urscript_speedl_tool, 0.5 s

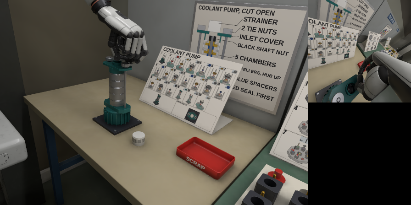R -80 206 761, 1 100 0, 98 -1 -21, 0, tips 26 61 148, 28 80 155, 9 64 88, -15 61 80, -31 59 72. Base. Camera 457, 3 41 91, 100 -7 0

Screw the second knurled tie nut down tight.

speedl(in_tool([0.001, -0.003, -0.008, 0.00, 0.00, -0.08]), a=5)
rq_move(229)
set_thumb([-0.004, -0.038, 0.013])
set_index([-0.008, 0.052, 0.019])
set_middle([0.000, -0.004, 0.033])
set_ring([0.000, -0.007, 0.026])
set_little([0.000, -0.005, 0.015])
set_base([-0.001, 0.001, 0.001])
